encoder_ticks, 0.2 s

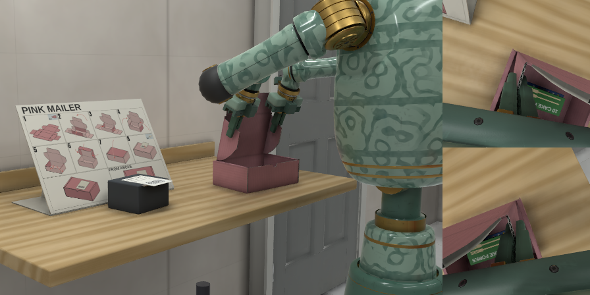R joints 78 26 -90 102 80 -100 120, 508 -85 169, 41 -4 -91, -16 -99 -3, 2. L joints 63 29 -72 106 76 -111 112, 508 113 170, 42 3 -91, 13 -99 3, 2. Torso joints 393. Base. Camera -714 1315 386, 72 -68 -15, -69 -73 1
2931,2340,1024,3211,2955,909,3412,2,2760,2378,1234,3250,2910,785,3324,2,393,0,0,2048

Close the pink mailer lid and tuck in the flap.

2898,2351,986,3286,2815,894,3501,3,2708,2404,1203,3333,2747,820,3359,0,393,0,0,2048
